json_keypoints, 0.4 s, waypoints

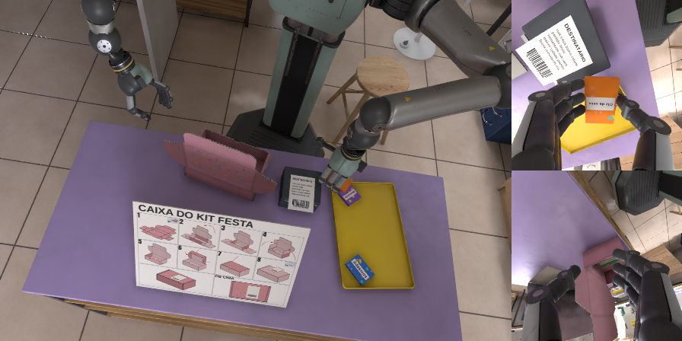R 527 -280 1001, 2 47 -88, -94 30 14, 49, tips 0 -34 145, 23 32 147, 0 32 147, -23 32 147. L 457 276 950, 3 0 -100, -98 20 -3, 46, tips 0 39 145, 23 -26 146, 0 -25 146, -23 -24 146. Base. Camera 1018 170 1899, -44 -10 -89, -42 90 10
{"right": {"points": [524.7, -336.2, 1107.1, 559.4, -290.2, 996.4, 494.6, -269.5, 1005.9], "thumb": [0.0, -34.2, 144.8], "index": [23.0, 32.1, 147.0], "middle": [0.0, 32.1, 146.6], "ring": [-23.0, 32.0, 146.6]}, "left": {"points": [453.8, 275.6, 1069.5, 424.5, 282.6, 948.7, 489.3, 269.3, 950.4], "thumb": [0.0, 38.8, 144.6], "index": [23.0, -26.2, 146.4], "middle": [0.0, -25.1, 146.1], "ring": [-23.0, -24.0, 146.2]}, "base": [0.0, 0.0, 0.000]}

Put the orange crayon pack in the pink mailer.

{"right": {"points": [524.5, -336.8, 1106.9, 559.2, -290.7, 996.2, 494.4, -270.1, 1005.8], "thumb": [0.0, -34.4, 144.8], "index": [23.0, 32.2, 146.9], "ring": [-23.0, 32.0, 146.5]}, "left": {"points": [486.7, 154.5, 1069.8, 469.3, 170.2, 949.3, 508.9, 137.1, 950.3], "thumb": [0.0, 31.5, 143.9], "index": [23.0, -23.3, 145.2], "middle": [0.0, -21.4, 145.4], "ring": [-23.0, -20.6, 145.4]}, "base": [0.0, 0.1, 0.000]}
